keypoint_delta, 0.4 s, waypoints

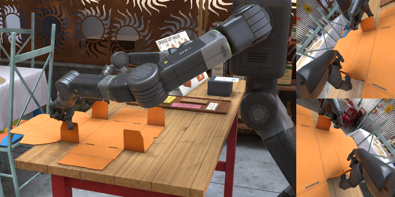R -217 518 1577, -8 100 -4, -89 -9 -45, 32, tips 15 14 108, 16 79 109, 7 43 74, -10 40 66, -21 39 60. L -288 517 1359, -4 100 7, 46 9 -88, 32, tips 15 -15 108, 16 -79 109, 7 -44 74, -10 -40 66, -21 -40 59. Base. Camera 574, 0 29 96, 100 0 0

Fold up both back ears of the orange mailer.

R484518457499499494500500515t500500500i500500500m500500500r500500500l500500500 L511519543508500500486500496t500500500i500500500m500500500r500500500l500500500 B500500500
